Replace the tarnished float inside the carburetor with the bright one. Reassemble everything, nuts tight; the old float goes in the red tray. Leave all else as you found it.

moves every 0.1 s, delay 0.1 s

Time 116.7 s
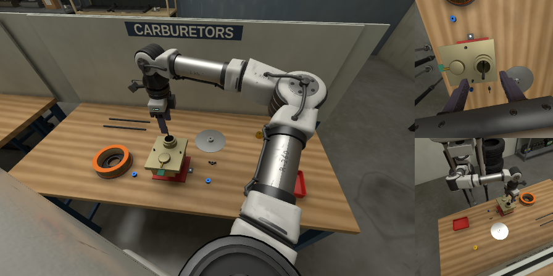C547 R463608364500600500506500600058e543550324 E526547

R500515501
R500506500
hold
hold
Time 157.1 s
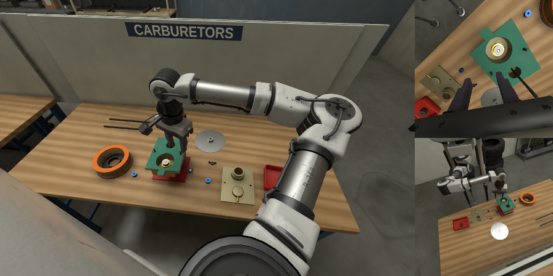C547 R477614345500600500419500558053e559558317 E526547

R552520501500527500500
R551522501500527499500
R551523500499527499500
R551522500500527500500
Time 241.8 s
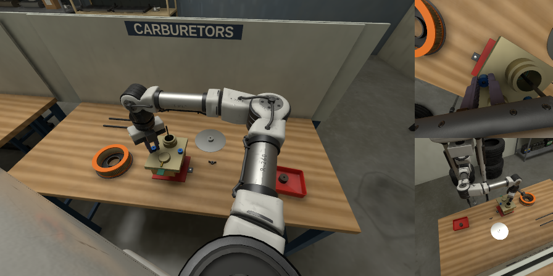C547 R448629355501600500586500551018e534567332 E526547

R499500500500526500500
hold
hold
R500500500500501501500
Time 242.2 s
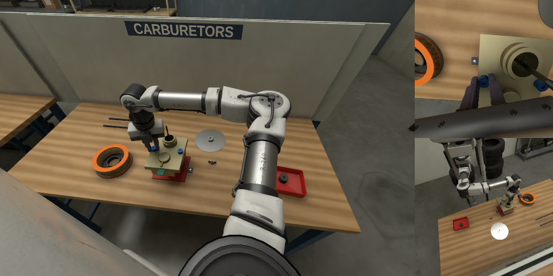C547 R448629356501600500598499518019e534565332 E526547

hold
hold
R499500500499500500511
hold
hold
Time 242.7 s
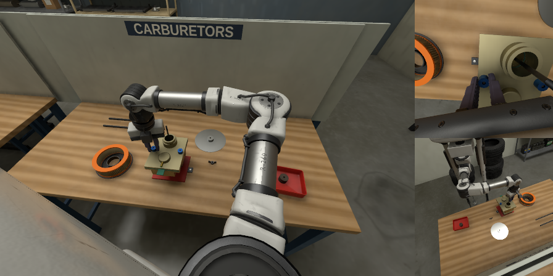C547 R448629356501600500599499517019e534565332 E526547

hold
hold
hold
R501498500
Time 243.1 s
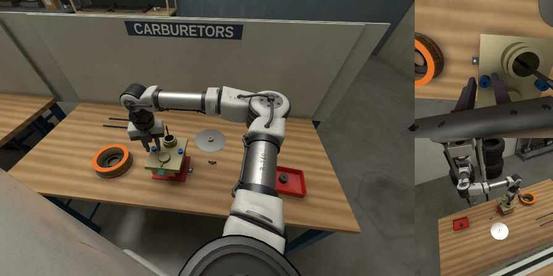C547 R448629356500600500599500517030e534565332 E526547

R501487500e502498499
R498476500500497500500
R489475501501483500500
R478482502501467500500
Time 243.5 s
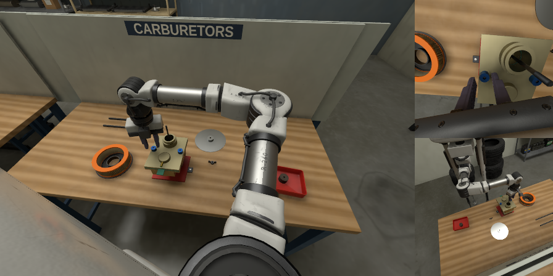C547 R448623356500600500598500520030e534564331 E526547

R466493503500453500500
R459500504500447500535
R456504504500444500500
R456504504501443500500
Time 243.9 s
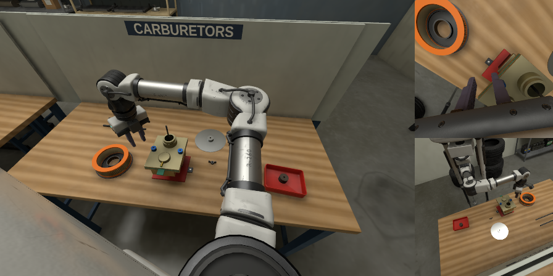C547 R431621357500600500557500582038e518565335 E526547

R455504504501443501500
R455504504501443501500
R456506504501443500500
R457508504501443500500
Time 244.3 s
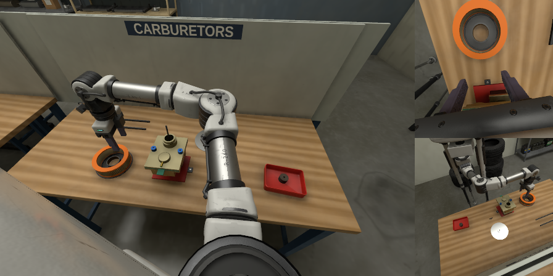C547 R413622359500600500481500598065e500568336 E526547

R460515504501444501500
R465524504501444501500
R474533503501444500500
R482537502501446500500
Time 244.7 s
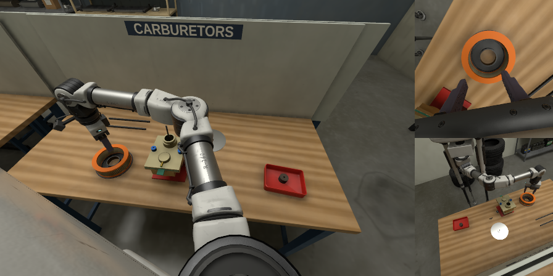C547 R399631361500600500417500555065e485573335 E526547

R490535502501457501500
R496528501500471501500
R499516500500486500500
R500507500500495500500
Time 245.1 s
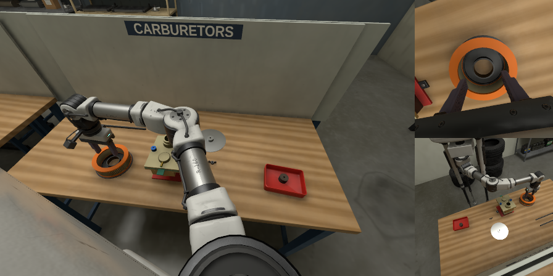C547 R396643361500600500401500514065e482579334 E526547

hold
hold
R500510500
R500522500
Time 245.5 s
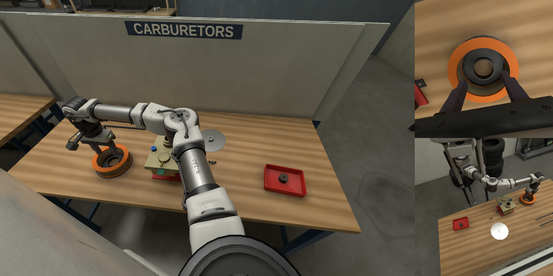C547 R396643361500600500401500513065e482579334 E526547

R500530500
R500530500
R500523501
R500516500
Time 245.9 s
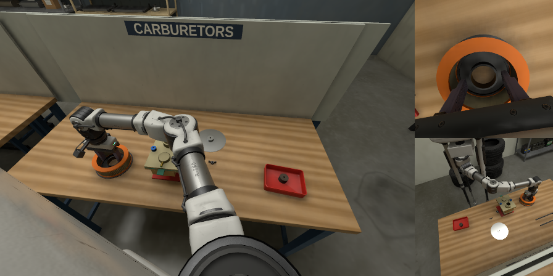C547 R396655361500600500401500513065e481584334 E526547

R500508500
R500505500
hold
hold
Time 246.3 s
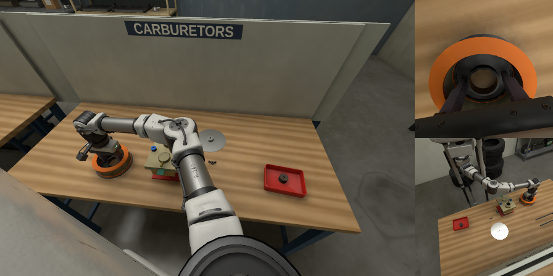C547 R396658362500600500401500513065e481587333 E526547

R501500500500500500460
R501500500500500500460
R500500500500500500460
hold
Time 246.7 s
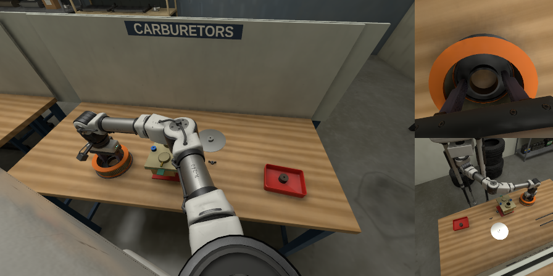C547 R396658362500600500401500513065e481587333 E526547

R500500500500500500460
R500500500500500500490
R500500500500500500490
R500500500500500500490
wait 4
R501486500
R502471500
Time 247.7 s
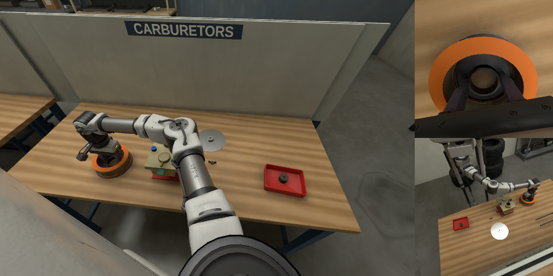C547 R396658361500600500401500513055e481587333 E526547

R504455500
R506447500
R512444501
R518446501e518478504
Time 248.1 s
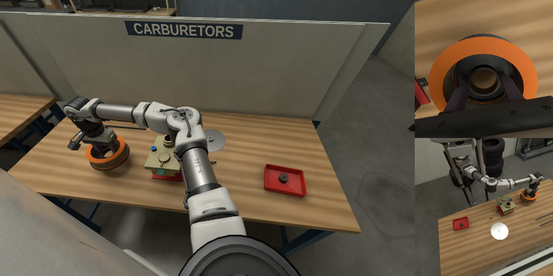C547 R398640362500600500401500513055e484579334 E526547

R525450501e523478504
R530453501
R535457502
R539460502
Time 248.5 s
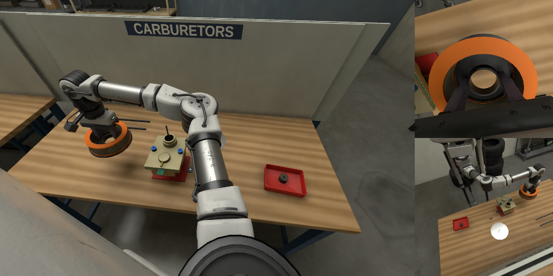C547 R409620362500600500401500513055e493569336 E526547

R543465502
R546468502
R547470503
R548472503
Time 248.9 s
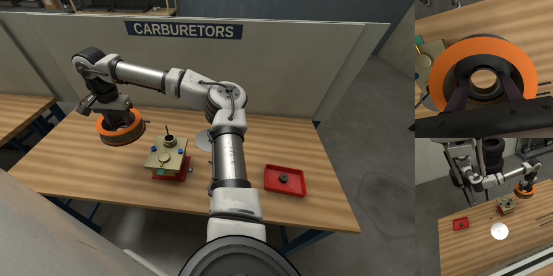C547 R427606363500600500401500513055e509562336 E526547

R548472503e541481490
R549472503e542476486
R550474503e541479484
R549480503
